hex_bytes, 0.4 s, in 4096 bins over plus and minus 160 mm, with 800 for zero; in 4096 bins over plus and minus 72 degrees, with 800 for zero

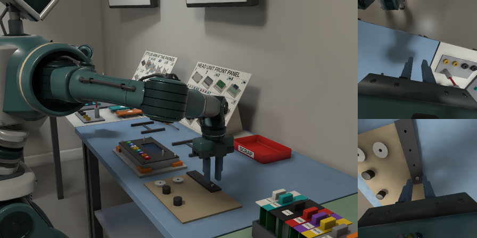R 95 464 1018, 0 100 0, 89 0 46, 26. L -384 377 1599, 0 100 0, -47 0 88, 23. Base. Camera 507, 0 27 96, 100 0 0

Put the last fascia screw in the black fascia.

8047FE817800800800C3B800800800800800800C9D800800800
